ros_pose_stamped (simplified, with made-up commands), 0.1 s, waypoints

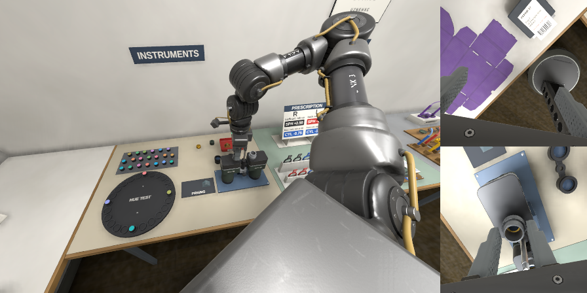R 383 -352 1039, 0 0 -100, 78 -62 0, 33. L 372 529 1269, 0 0 -100, 0 -100 0, 110. Base. Head -39 44. Camera 114 -51 1463, 56 -45 -70, -63 -78 0
right_pose: {position: {x: 0.3826, y: -0.3518, z: 1.0391}, orientation: {x: 0.901, y: 0.433, z: 0.000, w: 0.001}}
right_gripper: {position: 0.0326}
left_pose: {position: {x: 0.3715, y: 0.5288, z: 1.2690}, orientation: {x: 1.000, y: 0.000, z: 0.000, w: 0.000}}
left_gripper: {position: 0.1100}
base: {forward: 0.0000, left: 0.0000, turn_left: 0.000}
head: {pan: -0.679, tilt: 0.769}

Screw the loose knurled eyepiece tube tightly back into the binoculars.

right_pose: {position: {x: 0.3825, y: -0.3515, z: 1.0452}, orientation: {x: 0.667, y: 0.745, z: 0.000, w: 0.000}}
right_gripper: {position: 0.0332}
left_pose: {position: {x: 0.3714, y: 0.5293, z: 1.2688}, orientation: {x: 1.000, y: 0.000, z: 0.000, w: 0.000}}
head: {pan: -0.670, tilt: 0.769}
